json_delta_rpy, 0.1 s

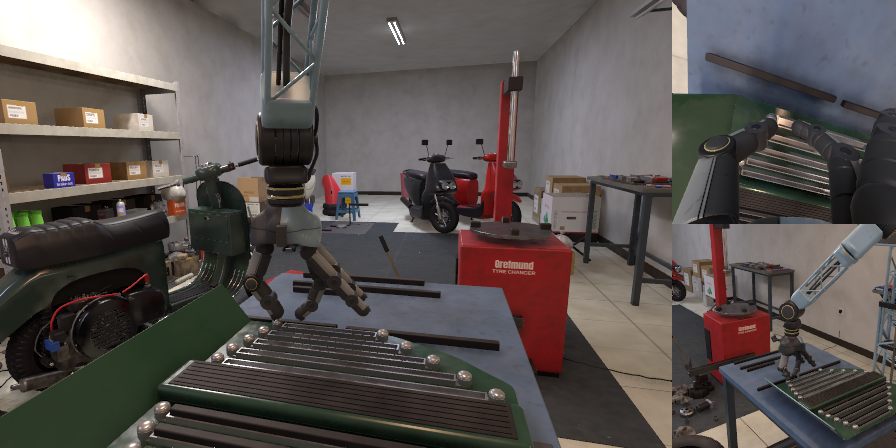R 694 -122 882, 2 0 -100, -99 -13 -2, 18, tips 0 -20 174, 30 122 159, 0 20 178, -30 123 158. Camera 524 501 1142, 14 -97 -18, -99 -13 -2

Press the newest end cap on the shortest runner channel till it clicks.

{"arm": {"position": {"x": 0.2, "y": -0.4, "z": -0.5}, "grip": 0.14}}
